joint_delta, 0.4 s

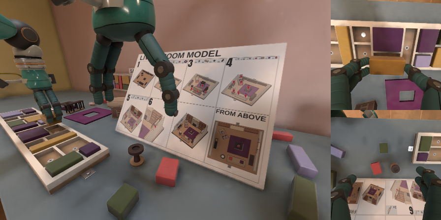R joints 144 36 -113 107 125 -57 25, 390 13 181, 1 0 -100, 58 81 1, 123, tips 0 -71 145, 12 69 146, -12 69 147. L joints 103 57 -98 59 -71 74 69, 622 321 80, 1 0 -100, 66 76 1, 68, tips 0 45 145, 12 -39 146, -12 -39 146. Torso joints 447. Base. Camera 197 -14 230, 93 -14 -33, -15 -99 0

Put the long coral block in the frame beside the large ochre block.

R541694428695431518480501t500500500i500500500m500500500 L501505500508496492504485t500483498i500514498m500514498 T499 B500500500
